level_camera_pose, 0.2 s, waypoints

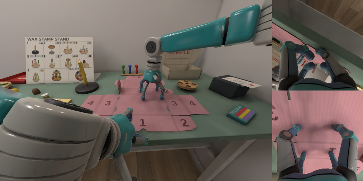R 74 241 392, -1 100 0, -74 -1 67, 104, tips 0 -60 123, 59 0 123, 0 57 123, -59 0 123. L -24 244 174, 23 76 60, -26 65 -72, 7, tips 0 1 124, 19 0 91, 0 -20 91, -19 0 91. Base. Head -3 30. Camera 1105, 0 50 87, 100 0 0
R518560348499600500426499567104t500500500i500500500m500500500r500500500 L494561293523576560474565428007t500500500i500500500m500500500r500500500 B500500500 E500500

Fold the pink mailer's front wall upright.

R519565347499600500425499566103t500503501i499500501m500501500r501500501 L494562296522576561474565428016t500508503
